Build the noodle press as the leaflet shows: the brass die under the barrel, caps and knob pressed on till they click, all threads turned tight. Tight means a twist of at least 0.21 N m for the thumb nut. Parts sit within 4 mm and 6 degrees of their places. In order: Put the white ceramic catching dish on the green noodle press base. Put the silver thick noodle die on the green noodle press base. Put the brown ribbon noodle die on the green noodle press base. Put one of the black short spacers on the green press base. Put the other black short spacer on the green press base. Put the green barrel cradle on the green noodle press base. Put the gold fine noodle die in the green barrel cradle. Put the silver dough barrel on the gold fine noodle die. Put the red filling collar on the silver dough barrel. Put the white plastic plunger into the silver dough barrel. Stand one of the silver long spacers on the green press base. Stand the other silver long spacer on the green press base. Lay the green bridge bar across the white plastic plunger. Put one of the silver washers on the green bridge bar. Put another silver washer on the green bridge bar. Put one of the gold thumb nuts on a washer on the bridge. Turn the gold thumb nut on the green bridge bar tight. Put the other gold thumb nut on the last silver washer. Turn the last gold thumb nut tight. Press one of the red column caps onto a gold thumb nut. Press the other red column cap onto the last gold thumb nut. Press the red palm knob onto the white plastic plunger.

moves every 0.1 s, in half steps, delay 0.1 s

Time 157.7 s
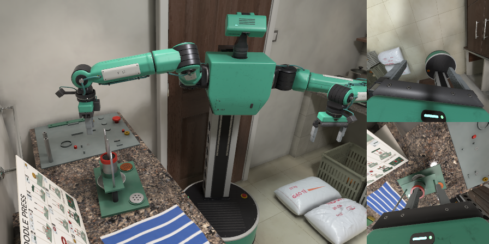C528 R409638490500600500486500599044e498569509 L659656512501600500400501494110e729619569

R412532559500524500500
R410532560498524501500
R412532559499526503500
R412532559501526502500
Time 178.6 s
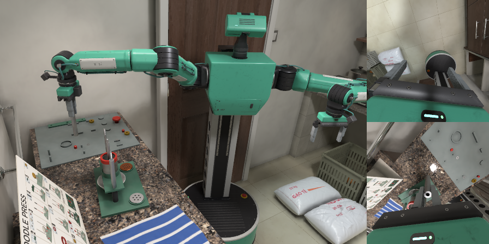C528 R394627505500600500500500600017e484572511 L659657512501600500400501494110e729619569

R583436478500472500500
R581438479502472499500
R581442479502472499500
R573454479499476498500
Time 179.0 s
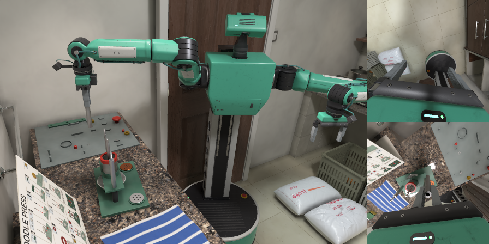C528 R412614500500600501479499598017e501564512 L659656512501600500400501494110e729619569

R564468482499480498500
R545492490499484498500
R525512494500490500500
R510514499e510500499
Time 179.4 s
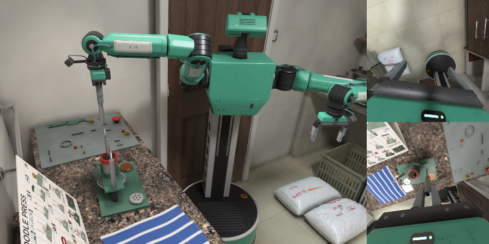C528 R424609497500600500465500594017e514561514 L659657512501600500400501494110e729619569

Re503498501
R499498503499500498500
hold
hold
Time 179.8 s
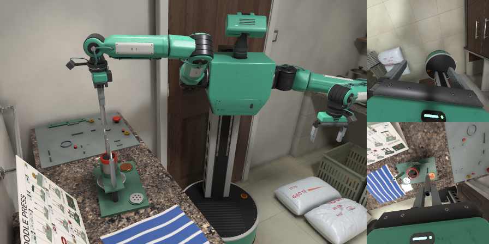C528 R425611496501600500464500593017e515560514 L659656512501600500400501494110e729619569

hold
hold
R497500503
hold
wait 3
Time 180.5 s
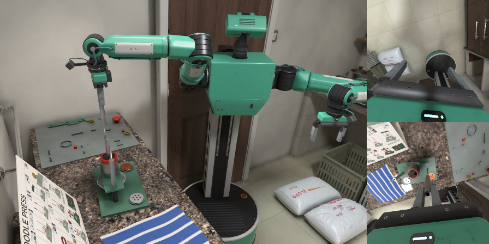C528 R425611496501600500464500593017e515561514 L659657512501600500400501494110e729619569

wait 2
R499502503
R498504501
R498508501
R498508501
R499508503
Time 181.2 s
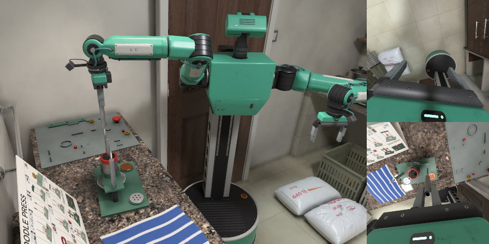C528 R425612496501600500464500593017e515561513 L659657512501600500400501494110e729619569

R499506503
R501506502
R501508502
R499508503
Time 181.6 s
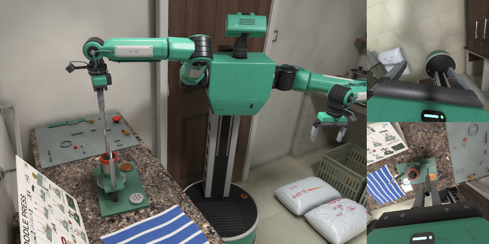C528 R425614496501600500464500593017e515562513 L659656512501600500400501494110e729619569

R499508503
R499508504
R499506504
R499504503
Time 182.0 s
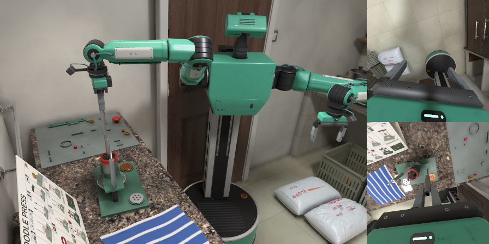C528 R425616496501600500464500593017e515563512 L659657512501600500400501494110e729619569

hold
hold
hold
R501524504
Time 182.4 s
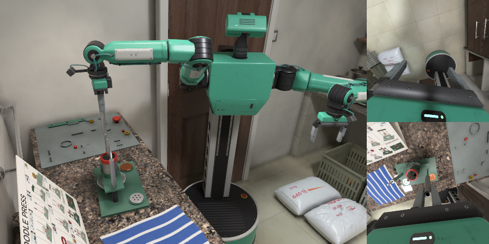C528 R425617496501600500464500593017e515563512 L659657512501600500400501494110e729619569

R501544504
R499532503
hold
R499510503
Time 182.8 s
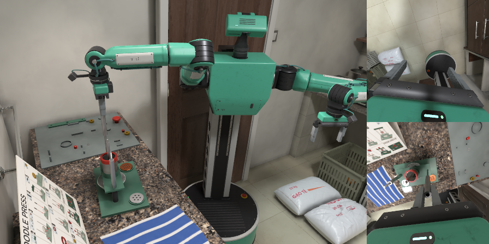C528 R425622496500600500464500593017e516565511 L659657512501600500400501494110e729619569

hold
hold
R497502505
R496494508
hold
